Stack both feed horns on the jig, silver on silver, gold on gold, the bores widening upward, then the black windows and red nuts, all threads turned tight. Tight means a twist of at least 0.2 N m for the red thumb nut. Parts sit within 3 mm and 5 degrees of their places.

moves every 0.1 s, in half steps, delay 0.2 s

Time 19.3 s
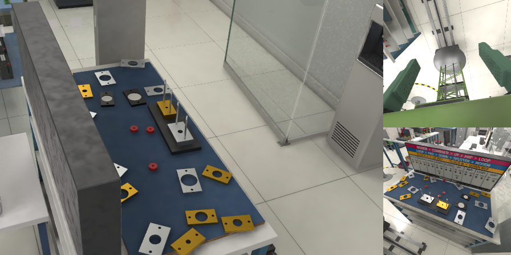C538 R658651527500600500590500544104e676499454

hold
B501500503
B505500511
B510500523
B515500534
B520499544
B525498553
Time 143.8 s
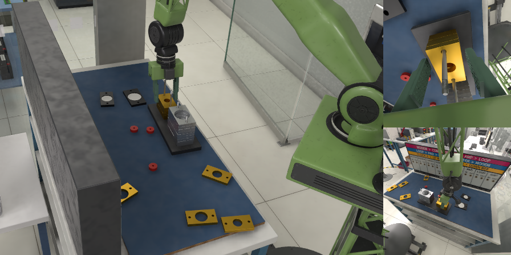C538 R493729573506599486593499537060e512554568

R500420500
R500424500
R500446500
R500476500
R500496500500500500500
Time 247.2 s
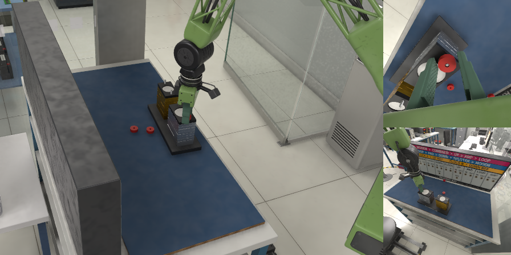C538 R511716528500600500489500401034e548545506

R500500500500420500500
R500500500500420500500
R500500500500420500500
R500500500500420500500
R500500500500422500500
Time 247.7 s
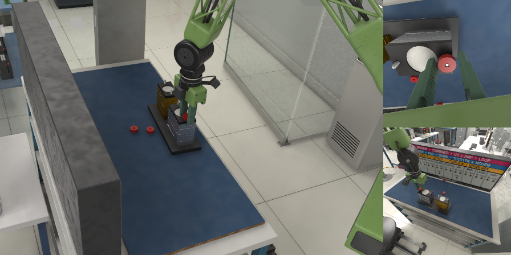C538 R511716528500600500561500421034e548545506

R500500500500422500500
R500500500500420500500
R502500500500420500500
R502500500500420500500
R500500500500420500500
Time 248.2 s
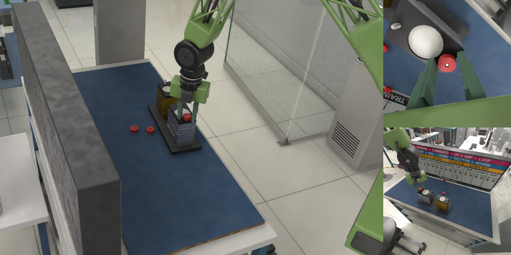C538 R510716528500600500599500484034e548545506

R498500500500420500500
R500500500500420500500
R500500500500420500500
R500500500500420500500
R500500500500422500500
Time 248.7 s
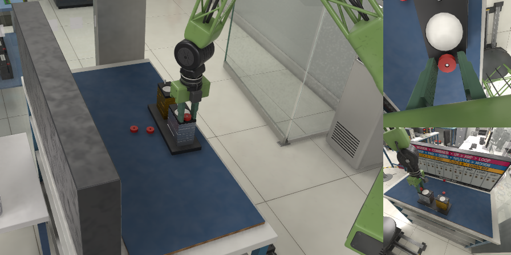C538 R511716528500600500582500557034e548545506

R500500500500422500500
R500500500500420500500
R500500500502420500500
R500500500502420500500
R500500500500420500500
